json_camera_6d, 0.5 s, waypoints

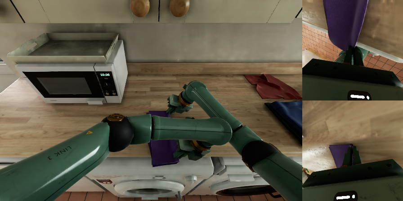R 98 61 675, -41 49 77, 91 26 32, 5. L 109 224 512, -41 64 65, 91 28 29, 7. Base. Head 0 46. Camera 1462, 0 -70 -72
{"right": {"position": [0.098, 0.061, 0.675], "rotation": [0.038, -0.832, 0.554, 0.910, 0.257, 0.324], "gripper": 0.005}, "left": {"position": [0.109, 0.224, 0.512], "rotation": [-0.006, -0.713, 0.702, 0.914, 0.281, 0.294], "gripper": 0.007}, "base": [0.000, 0.000, 0.000], "head": [0.001, 0.799]}

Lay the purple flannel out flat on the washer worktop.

{"right": {"position": [0.106, 0.059, 0.674], "rotation": [0.037, -0.833, 0.551, 0.915, 0.250, 0.316], "gripper": 0.037}, "left": {"position": [0.116, 0.223, 0.511], "rotation": [-0.006, -0.712, 0.702, 0.937, 0.241, 0.252], "gripper": 0.037}, "base": [0.000, 0.000, 0.000], "head": [0.001, 0.800]}
